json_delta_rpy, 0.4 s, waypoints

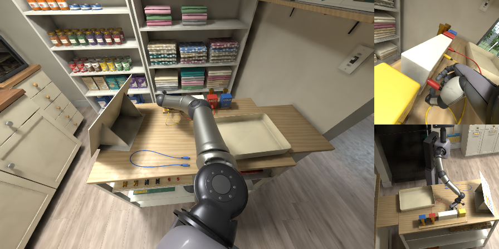R 467 -595 889, 25 -36 -90, -81 -59 1, 13, tips 14 22 91, 14 57 92, 6 37 61, -9 34 54. Base. Head -58 49. Camera 92 -69 1472, 34 -56 -75, -85 -52 0

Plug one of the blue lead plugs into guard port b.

{"arm": {"position": {"x": -47.0, "y": 63.6, "z": 63.4}, "rotation": {"roll": 8.3, "pitch": -6.6, "yaw": -19.1}, "thumb": {"thumb_x": -0.2, "thumb_y": -0.5, "thumb_z": 0.0}, "index": {"index_x": 0.0, "index_y": 0.1, "index_z": 0.0}, "middle": {"middle_x": 0.0, "middle_y": 0.0, "middle_z": 1.4}, "ring": {"ring_x": 0.0, "ring_y": -0.1, "ring_z": 0.3}}, "base": {"forward": 0.0, "left": -0.1, "turn_left": 0.0}}
